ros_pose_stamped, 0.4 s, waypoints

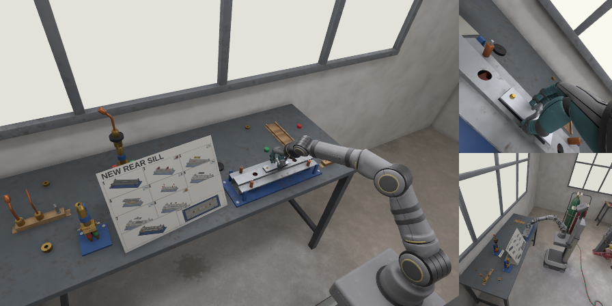R 664 94 91, 1 -1 -100, 100 -2 1, 27, tips 14 18 104, 20 58 106, 5 57 105. Base. Camera 0 750 960, 63 -39 -67, -48 -88 7
pose: {position: {x: 0.6636, y: 0.0942, z: 0.0914}, orientation: {x: 0.713, y: 0.701, z: 0.003, w: 0.006}}
gripper: {position: 0.0270}
thumb: {thumb_x: 0.0137, thumb_y: 0.0177, thumb_z: 0.1043}
index: {index_x: 0.0198, index_y: 0.0575, index_z: 0.1056}
middle: {middle_x: 0.0052, middle_y: 0.0570, middle_z: 0.1052}
base: {forward: 0.0000, left: 0.0000, turn_left: 0.000}

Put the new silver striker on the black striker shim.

pose: {position: {x: 0.6638, y: 0.0942, z: 0.0864}, orientation: {x: 0.713, y: 0.701, z: 0.003, w: 0.006}}
gripper: {position: 0.0124}
thumb: {thumb_x: 0.0151, thumb_y: 0.0346, thumb_z: 0.1003}
index: {index_x: 0.0191, index_y: 0.0503, index_z: 0.1031}
middle: {middle_x: 0.0053, middle_y: 0.0490, middle_z: 0.1024}
base: {forward: -0.0002, left: 0.0002, turn_left: 0.000}
